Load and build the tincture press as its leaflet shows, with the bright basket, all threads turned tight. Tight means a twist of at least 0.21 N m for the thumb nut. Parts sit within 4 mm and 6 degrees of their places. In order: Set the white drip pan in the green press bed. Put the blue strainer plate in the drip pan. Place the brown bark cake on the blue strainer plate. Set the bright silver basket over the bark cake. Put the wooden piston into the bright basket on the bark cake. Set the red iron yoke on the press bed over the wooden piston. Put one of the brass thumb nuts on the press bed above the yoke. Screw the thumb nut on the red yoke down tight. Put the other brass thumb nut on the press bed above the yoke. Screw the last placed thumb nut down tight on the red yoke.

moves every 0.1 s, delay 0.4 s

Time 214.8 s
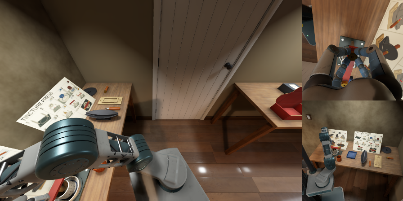C546 R393640236499600499421500561022t500481657i520500657m500522657r478500657e456556270

R499500503499554500500t501519490i474499485m504469481r526499485
R500500503500553499500t501519490i474499485m504469481r526499485
R500500503500553499500t501519490i474499485m504469481r526499485
R500500502500552500500t501519490i474499485m504469481r526499485e501499499
R500500502500536500500t501519490i474499485m504469481r526499485
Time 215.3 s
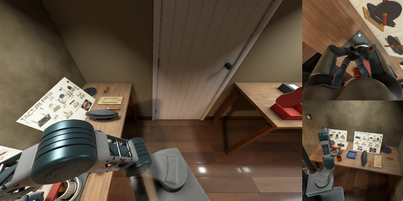C546 R393640236499600499506501600022t500481657i519500657m500522657r478500657e456555268

R500500502500516500500t501519489i474499484m505469480r526499485
Rt501519490i475499485m505469481r526499485
Rt501519490i474499485m505469481r526499486
Rt501516492i478499488m503473485r523499488
R500500502500499500500t500507497i490500496m502488495r510500496
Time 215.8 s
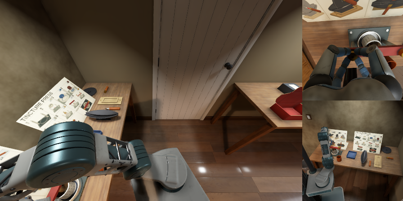C546 R393640237499600499576501565022t500481657i519500657m500522657r478500657e457554266

R500500502500496500500t500499500i501500500m500501500r499500500
R500501502500480500500t500497500i503500500m500503500r497500500
R500501501500459500500t500496500i505500500m500504500r496500500
R501501501500447500500t500494500i506500500m500505500r496500500
R501500501501445501500t500494499m500502500r496500499
R501500500501445501500r499500500
